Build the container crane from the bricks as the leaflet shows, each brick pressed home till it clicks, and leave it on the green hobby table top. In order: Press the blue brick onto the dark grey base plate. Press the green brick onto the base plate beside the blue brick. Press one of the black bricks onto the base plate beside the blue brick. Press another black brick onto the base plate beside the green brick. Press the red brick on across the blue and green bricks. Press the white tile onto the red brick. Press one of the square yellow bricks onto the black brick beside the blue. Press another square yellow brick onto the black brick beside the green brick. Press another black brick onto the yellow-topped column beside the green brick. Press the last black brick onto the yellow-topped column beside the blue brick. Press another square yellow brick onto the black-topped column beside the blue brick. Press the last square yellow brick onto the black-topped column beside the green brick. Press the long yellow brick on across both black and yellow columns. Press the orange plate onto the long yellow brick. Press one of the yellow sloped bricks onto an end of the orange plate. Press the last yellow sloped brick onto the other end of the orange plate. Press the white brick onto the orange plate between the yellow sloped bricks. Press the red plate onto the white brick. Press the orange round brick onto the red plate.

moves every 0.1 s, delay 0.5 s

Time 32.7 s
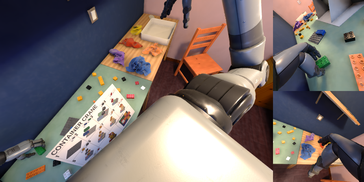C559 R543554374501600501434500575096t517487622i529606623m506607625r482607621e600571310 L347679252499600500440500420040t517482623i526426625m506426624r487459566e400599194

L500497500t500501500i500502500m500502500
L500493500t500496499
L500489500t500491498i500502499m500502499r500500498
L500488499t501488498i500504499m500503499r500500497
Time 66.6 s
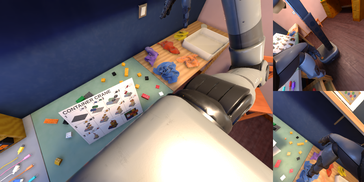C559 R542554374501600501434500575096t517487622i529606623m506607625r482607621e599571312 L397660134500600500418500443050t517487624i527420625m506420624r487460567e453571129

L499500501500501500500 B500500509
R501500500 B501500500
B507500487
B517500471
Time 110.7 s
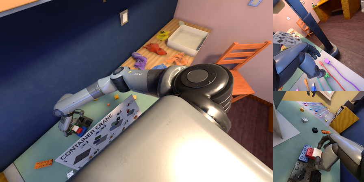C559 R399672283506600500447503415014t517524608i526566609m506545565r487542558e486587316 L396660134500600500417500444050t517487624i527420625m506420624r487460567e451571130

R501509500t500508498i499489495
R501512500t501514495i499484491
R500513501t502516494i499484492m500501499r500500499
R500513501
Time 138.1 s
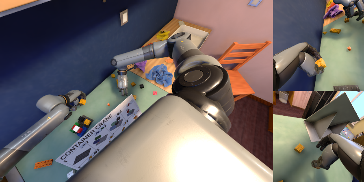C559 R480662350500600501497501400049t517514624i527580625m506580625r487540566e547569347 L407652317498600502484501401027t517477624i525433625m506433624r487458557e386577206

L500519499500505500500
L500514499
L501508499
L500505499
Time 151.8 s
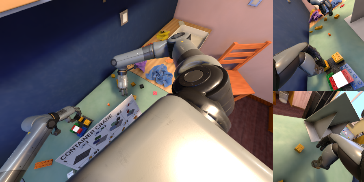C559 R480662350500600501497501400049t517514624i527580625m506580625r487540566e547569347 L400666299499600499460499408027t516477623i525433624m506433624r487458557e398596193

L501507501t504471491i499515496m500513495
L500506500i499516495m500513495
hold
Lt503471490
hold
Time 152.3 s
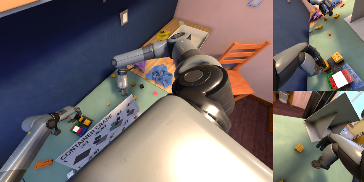C559 R480662350500600501497501400049t517514624i527580625m506580625r487540566e547569347 L400667299500600499460499408027t517476623i525433625m506433624r486458557e399597193

hold
L500505499
L500509499
L500512499
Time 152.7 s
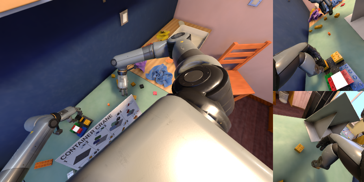C559 R480662350500600501497501400049t517514624i527580625m506580625r487540566e547569347 L400668300500600499461499408026t516476623i525434625m506433624r486457557e399597194

L500512499
L500512499
L500511499499500500500
L500507499
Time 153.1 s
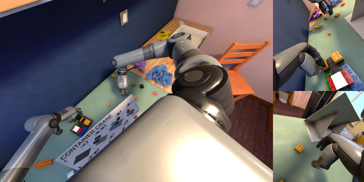C559 R480662350500600501497501400049t517514624i527580625m506580625r487540566e546569348 L400669300500600499461499408026t516476623i525434625m506433624r486457557e399597194

L500502499
L500499499
L500497499
L500497499
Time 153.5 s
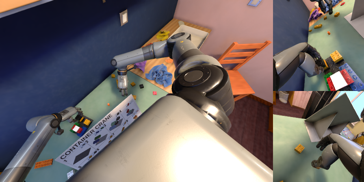C559 R480662351500600501497501400049t517514624i527580625m506580625r487540566e546569348 L399670300500600499461499408026t516476623i525435624m506434623r486457557e399598195

hold
hold
L500499500
hold
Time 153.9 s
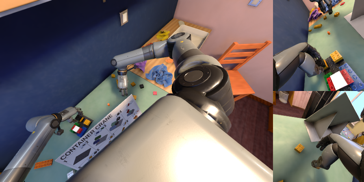C559 R480662350500600501497501400049t517514624i527580625m506580625r487540566e547569347 L400670299500600499461499408026t516476623i525434624m506434624r486457557e399598194

hold
R500495500500505500500t500497500i500503500m500503500 L500501500t502485496i499508498m500506498
R501490500500510500500 L500502500t501500500i500501500m500501500
R503487502500513500500 Lt500501500i500499500m500499500
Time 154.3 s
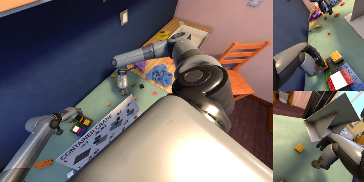C559 R480662350500600501497501400049t517514624i527580625m506580625r487540566e547569347 L400669299500600499461499408026t516476623i525434624m506434624r486457557e399597194

R506486503500516500500 L501498500t500501500i500498500m500498500
R511490508500518501500 L501492500t500501500i500498500m500498500
R517496512500518501500 L500486500t500502500i500497500m500497500
R521500515500518500500e520488496 L500483500t500507500i501492500m500492500r500501504
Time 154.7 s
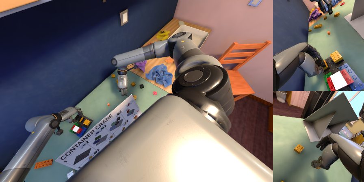C559 R480660350500600501490501401053t517512624i527582625m506582625r487540566e549568347 L400670300500600499461499408027t516478623i525434625m506433624r486457557e399598194

R524503517500518500500 L499482500t501508500i501489500m500490500r500502506
R524505518500518500500 L499477499t501506500r500502507
R525505518500518500500 L498474494t501502500m500496500r500501505
R525504518500518500500 L496478480r500500503
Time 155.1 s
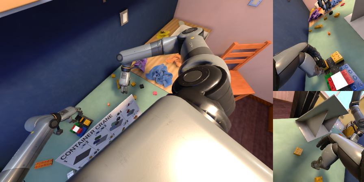C559 R485656354500600501465501406055t517511624i527583625m506583625r487540566e558563346 L400667300500600499461499408032t516480624i526431625m506431624r486457557e399597193

R526505517500518500500 L492485465r500500502
R525505516500518500500 L489493455
R523505516500518500500 L488498451
R521507515501517500500 L488500450
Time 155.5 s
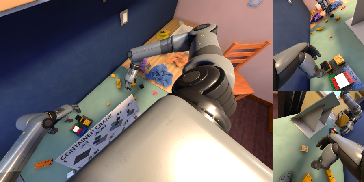C559 R495658361500600501441501419055t517511624i527583625m506583625r487540566e567559343 L400657298500600499461499408050t517487624i527421625m506421624r487460564e396593190

R518509513501517500500 L488500450500500500500
R513512509500518500500e505497497 L488500451
R508514505500517500500 L488501451
R503514502500514500500 L488503452500500500500
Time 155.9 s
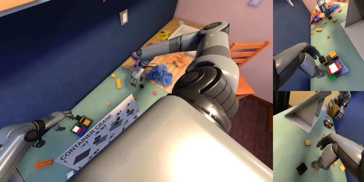C559 R505660368500600501422500438055t517511624i527583625m506583625r487540566e573556340 L395653281500600499461499408050t517487624i527420625m506420624r487460566e396584175

R501513499500511500500 L489505455
R500512499500507500500 L492510464
R500512499 L494517474
R500509500 L497520487
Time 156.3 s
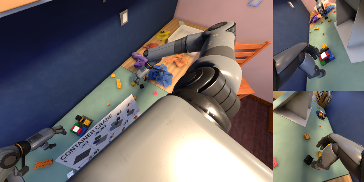C559 R511665372500600501408500460055t517511624i527583625m506583625r487540566e576556339 L390653260499600499461499408050t517487624i527420625m506420624r487460566e399569160

R500505501 L499518496
L500510500500500500500
L500503500
hold
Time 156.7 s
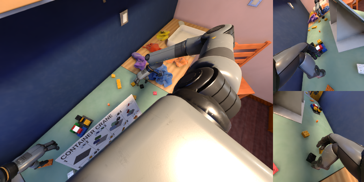C559 R511671372500600501404500471055t517511624i527583625m506583625r487540566e576559339 L386658244499600500461500408050t517487624i527420625m506420624r487460566e401561154

hold
hold
R500509500501499500500t500504500i500498500m500497500
R500517500501498501500t500506500i500496500m500495500
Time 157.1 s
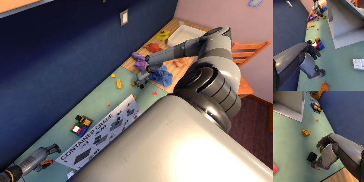C559 R511672372500600501404500471055t517511624i527583625m506583625r487540566e576560338 L386663243500600500461500408050t517487624i527420625m506420624r487460566e403565154

R500518500500499501500i500495500m500495500
R500514501t500504500i500495500m500495500
R501509500t500504500i499494500m500494500
R500504499i499494500m500494500
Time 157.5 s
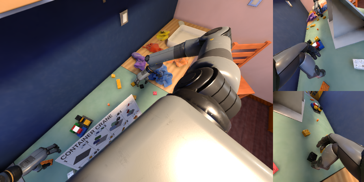C559 R511673372500600502405500470054t517512624i527582625m506582625r487540566e575561339 L386663243500600500461500408050t517487624i527420625m506420624r487460566e402565154

R500501500t500504500i499494500m500494500
Rt500504500i499494500m500494500
Rt500504500i499493500m500494500
R500499500t500504500i499493500m500494500
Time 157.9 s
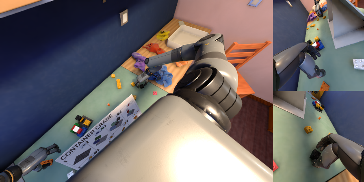C559 R511680372499600501405499469041t517518624i526576625m506575625r487540566e573566338 L386663243500600500461500408050t517487624i527420625m506420624r487460566e402564154

R500496500t500501499i500498499m500499499
R500493500t500506499i500498499m500498499
R500489500t501510498i500497498m500497498r500500497
R500488500t501512498i500495499m500495499
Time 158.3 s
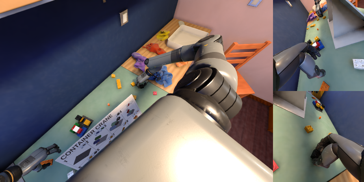C559 R511680372499600501405499469030t517522624i525568625m506568625r487540566e573567338 L386663243500600500461500408050t517487624i527420625m506420624r487460566e402565154

R500492500m500495498r500500497
Ri500494499r500500497
Rr500500497
Rr500500497
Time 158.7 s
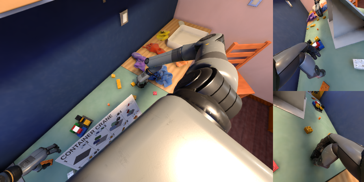C559 R511677372499600502405500469028t517522623i525567625m506567625r487540566e574564338 L386663243500600500461500408050t517487624i527420625m506420624r487460566e402565154

R500498500
R500490500500498500500r500501497e500491502
R499479500500495500500
R499467500500493500500
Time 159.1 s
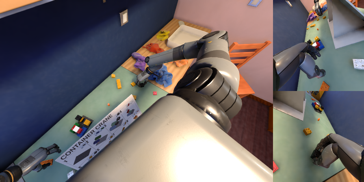C559 R511675372499600502405500469027t517523623i525566625m506566624r487540561e575563338 L386663243500600500461500408050t517487624i527420625m506420624r487460566e402565154

R496460497500492500500r500501499
R484461488500491500500
R472468477499491500500
R462478470499491500500
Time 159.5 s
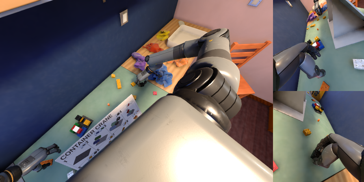C559 R511671372499600502406500466027t517523623i525566625m506566624r487541558e575559339 L386662243500600500461500408050t517487624i527420625m506420624r487460566e402564154

R458487466500491500500e490498507
R457494464500492500500e485502510
R457497465500492500500e482510510
R457499464499491500500e479514511
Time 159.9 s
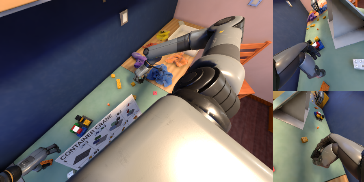C559 R505655367499600502411500454027t517523623i525566625m506566624r487542557e577550338 L386662243500600500461500408050t517487624i527420625m506420624r487460566e402564154

R457499464500491501500
R457500464500491501500
R458500464500491500500
R457499465500491500500
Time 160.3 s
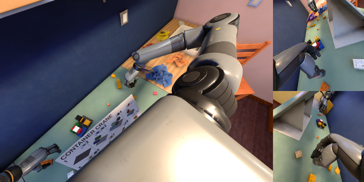C559 R487651353499600502417501444027t517523623i525566625m506566624r487542557e572551341 L386662243500600500461500408050t517487624i527420625m506420624r487460566e402564154

R457499465500492500500
R457500465500492501500e461516506
R458500465500491500500e457514504
R458499464500491500500e455514501
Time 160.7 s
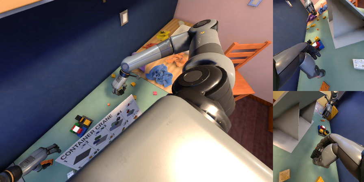C559 R468652337499600502426501433027t517523623i525566625m506566624r487542557e560559346 L386663243500600500461500408050t517487624i527420625m506420624r487460566e402565154

R457499465500492501500e455513498
R458501465500492501500
R458501465500491500500
R457502465500491500500
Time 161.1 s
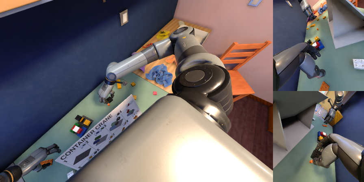C559 R449652322500600502435501424027t517523623i525566625m506566624r487542557e543566349 L386662243500600500461500408050t517487624i527420625m506420624r487460566e402564154

R458505466501492501500
R464511470501492501500e457511479
R473517476500492501500e464510479
R485521487500493501500e477513482
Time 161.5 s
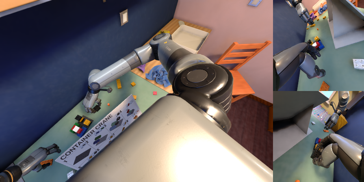C559 R431652307500600502446502416027t517523623i525566625m506566624r487542557e523572346 L386662243500600500461500408050t517487624i527420625m506420624r487460566e402564154

R495523496500495501500
R500519501500497501500
R501514501
R501508500
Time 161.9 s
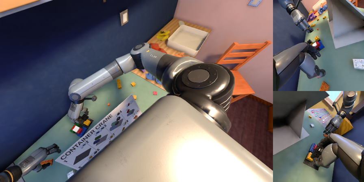C559 R415656295499600503457502410027t517523623i525566625m506566624r487542557e504577338 L386662243500600500461500408050t517487624i527420625m506420624r487460566e403564154

R500504500
R500502500
hold
hold
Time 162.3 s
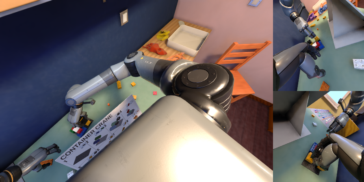C559 R414665293498600502462502408027t517523623i525566625m506566624r487542557e501582333 L386662243500600500461500408050t517487624i527420625m506420624r487460566e402564154

hold
hold
R501503500500500499500t502518496i499491498m500492498r500501500
R501506500500501498500t503528492i499486496m500488496
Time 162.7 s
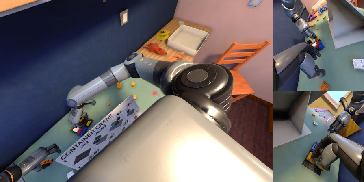C559 R414666293498600503462502408027t517523623i525566625m506566624r487542557e501583332 L386662243500600500461500408050t517487624i527420625m506420624r487460566e402564154

R501507500t503529491i499485495m500487495
R500506500t503530490i499484495m500486494
hold
hold
hold
